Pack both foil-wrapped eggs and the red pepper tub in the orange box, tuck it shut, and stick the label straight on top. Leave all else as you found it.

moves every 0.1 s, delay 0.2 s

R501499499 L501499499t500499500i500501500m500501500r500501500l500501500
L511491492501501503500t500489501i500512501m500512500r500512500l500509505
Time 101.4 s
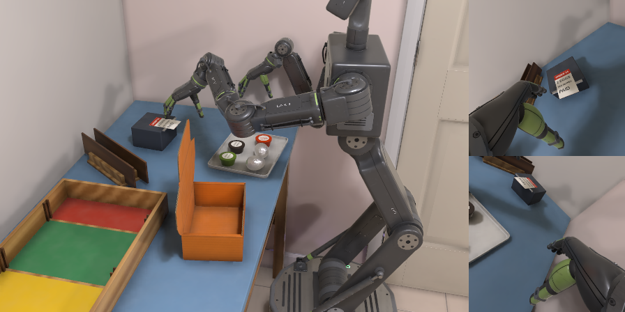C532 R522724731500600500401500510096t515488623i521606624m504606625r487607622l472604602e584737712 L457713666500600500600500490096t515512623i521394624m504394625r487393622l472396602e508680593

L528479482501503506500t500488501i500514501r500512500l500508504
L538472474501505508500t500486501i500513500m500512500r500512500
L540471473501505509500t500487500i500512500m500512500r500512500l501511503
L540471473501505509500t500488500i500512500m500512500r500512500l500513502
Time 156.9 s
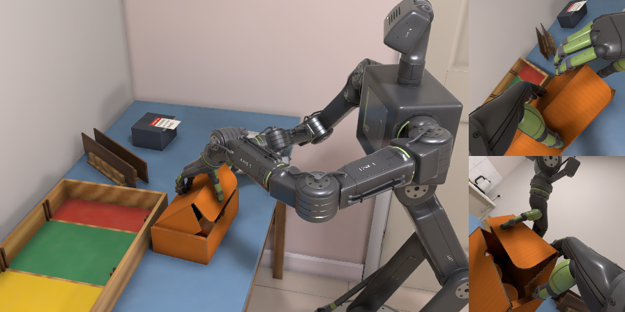C532 R488715575429564471446424464085t515497625i521597626m504597625r488598622l473596606e575724659 L480715547506600496583493445096t516510623i521395624m504396625r487395621l473399604e547668478

Lt506456497
Lt507453490
Lt506459486
Lt504476491
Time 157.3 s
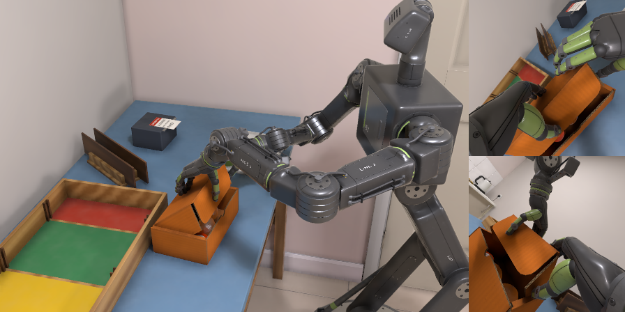C532 R488715575429564471446424464085t515497625i521597626m504597625r488598622l473596606e575724659 L480715547506600496583493445070t520479624i521393624m504395625r487395621l473399604e547668478

Lt501501501i500505502
hold
hold
Lt495532504
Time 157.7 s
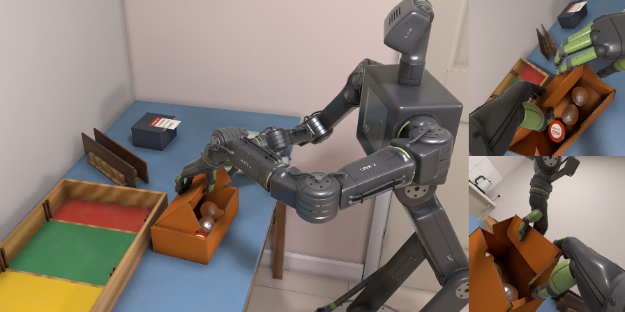C532 R488715575429564471446424464085t515497625i521597626m504597625r488598622l473596606e575724659 L480715547505600497583494444051t523460619i521393624m504394625r487395621l473399604e547668478

Lt493536503
Lt492534501
Lt493519499
Lt496504500
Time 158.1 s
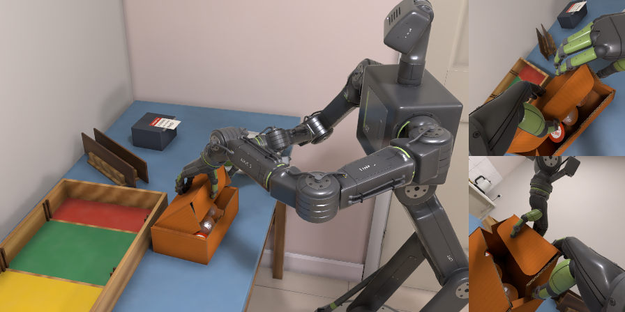C532 R488715575429564471446424464085t515497625i521597626m504597625r488598622l473596606e575724659 L480715547506600496583493445084t519494625i520394624m504395625r487395621l473399604e547668478

Lt499495501
hold
L503504498500500503500
L506509497502500508500
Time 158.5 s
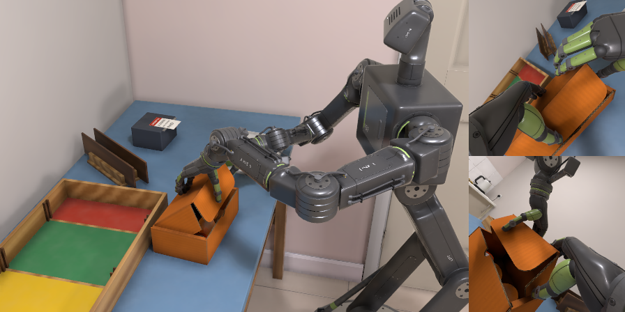C532 R488715575429564471446424464085t515497625i521597626m504597625r488598622l473596606e575724659 L480715547506600496583493445094t515504624i520394624m504396625r487395621l473399604e547668478

L509513496504500511500
L509515496504500512500
L508516497504500513500
L507516497504500513500
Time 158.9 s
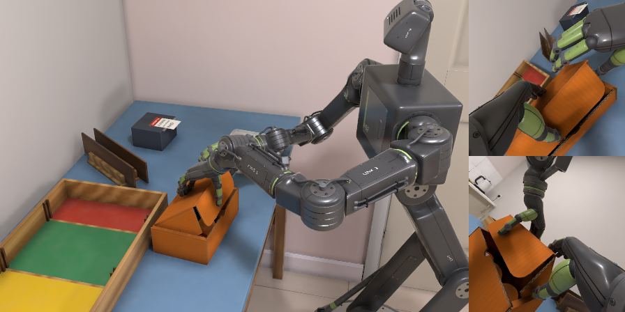C532 R488715575429564471446424464085t515497625i521597626m504597625r488598622l473596606e575724659 L482719546492600501583507445092t515501625i521394624m504396625r487395621l473399604e552673471

L505512498503500509500
hold
hold
L501505499499500498500
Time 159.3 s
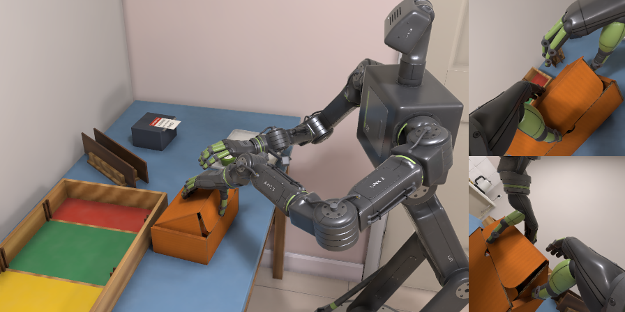C532 R488715575429564471446424464085t515497625i521597626m504597625r488598622l473596606e575724659 L483723546476597506581523446095t515502625i520392623m504394625r487395621l473399604e556679466

L499499500497500493500
L497494501496500488500e487480511
L498495501497501491500
L500498500
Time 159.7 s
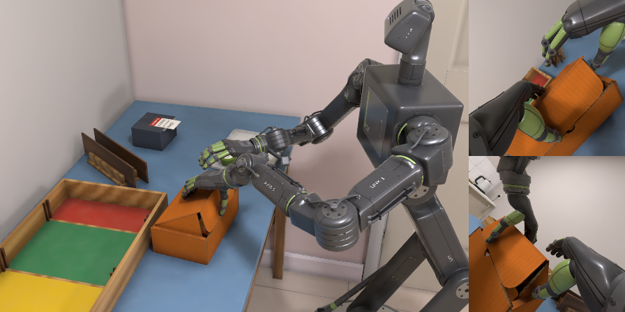C532 R488715575429564471446424464085t515497625i521597626m504597625r488598622l473596606e575724659 L483722546482598504582517445094t515502625i520393624m504394625r487395621l473399604e554675469

hold
L501500499499500499500
hold
Lt502490500
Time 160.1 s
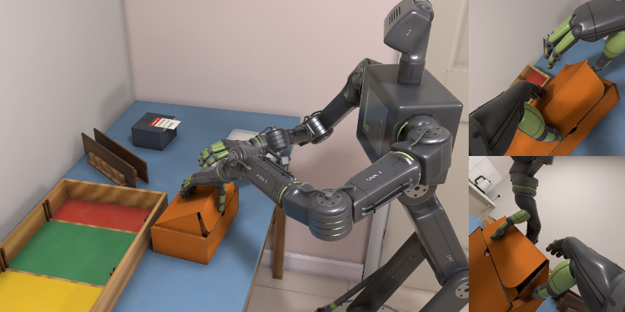C532 R488715575429564471446424464085t515497625i521597626m504597625r488598622l473596606e575724659 L482721546487599503582513444092t516501625i521394624m504396625r487395621l473399604e553673469

Lt503482500
Lt502484500
Lt501491500i500504501
Lt499498500
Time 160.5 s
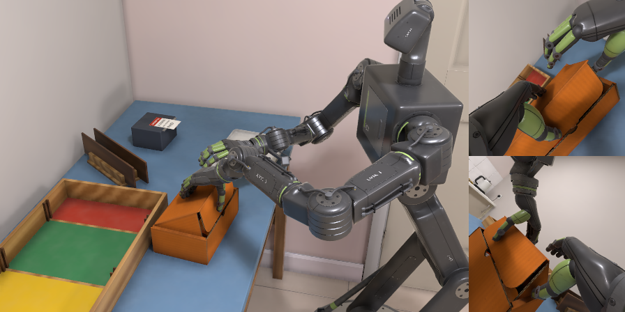C532 R488715575429564471446424464085t515497625i521597626m504597625r488598622l473596606e575724659 L482721546487599503582512444083t517493625i521394624m504396625r487395621l473399604e553673470

Li501504501
Lt498499500i501503501
hold
hold
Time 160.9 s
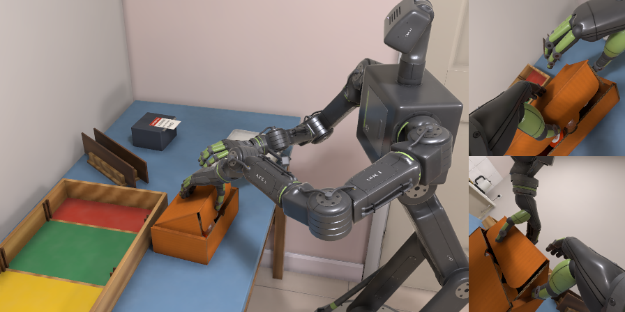C532 R488715575429564471446424464085t515497625i521597626m504597625r488598622l473596606e575724659 L482721546487599503582512444081t517491625i521394624m504396625r487395621l473399604e553673470

hold
Lt501490499
Lt502482499
Lt502484499
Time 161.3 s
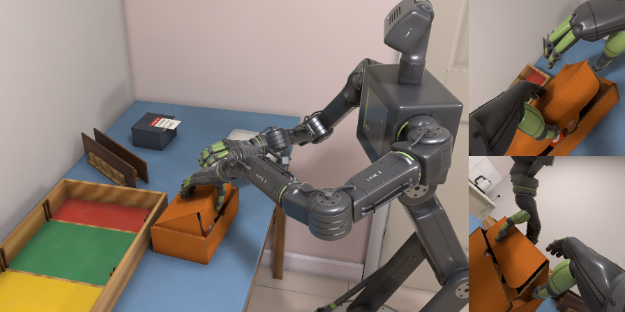C532 R488715575429564471446424464085t515497625i521597626m504597625r488598622l473596606e575724659 L482721546487599503582512444081t517491625i521394624m504396625r487395621l473399604e553673470

Lt501490499i501504501m500501500
Lt500496500i500505502
Lt499498500
hold
